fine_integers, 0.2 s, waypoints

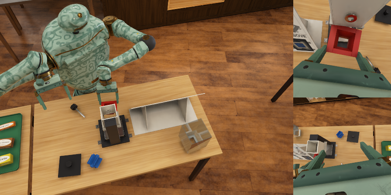R 390 -316 1202, 55 -15 -82, -27 -96 -1, 110. L 417 -68 964, 38 -28 -88, -61 -80 0, 91. Base. Camera 1087 -405 2109, -39 38 -84, 69 73 1
38979,-31584,120166,28990,-4085,9098,11000,41662,-6825,96380,27560,-9328,6909,9091,0,0,0

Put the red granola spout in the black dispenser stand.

38944,-31586,120176,28987,-4089,9101,11000,41978,-6857,96431,27892,-8653,7110,8106,5,-7,-3
